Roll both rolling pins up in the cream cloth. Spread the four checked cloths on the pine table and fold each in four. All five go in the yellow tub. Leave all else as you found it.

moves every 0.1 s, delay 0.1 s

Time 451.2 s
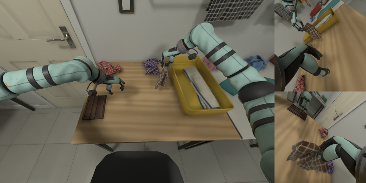C553 R538592360501600499409501541000t513539601i518549605m503546604e596567293 L472605327500600500413500451044t513489605i517432605m504433605e385558285 E500546

R509484507501512500500
R510486507500513499500
R511487508500514500500
R512489508501514500500
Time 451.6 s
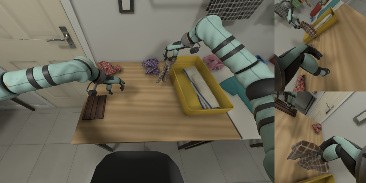C553 R542586364500600500418501558000t513539601i518549605m503546604e598563293 L472605327500600500413500451044t513489605i517432605m504433605e385558285 E500546

R513490509500514500500
R513492509500514500500
R514494509501514500500
R512496508501511500500
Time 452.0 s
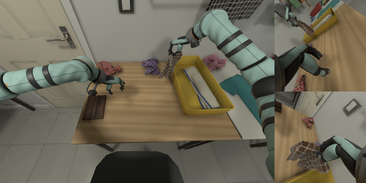C553 R548582368500600500433500574000t513539601i518549605m503546604e600560292 L472605327500600500413500451044t513489605i517432605m504433605e385558285 E500546

R508497505500508500500
R504498502500505499500
hold
hold
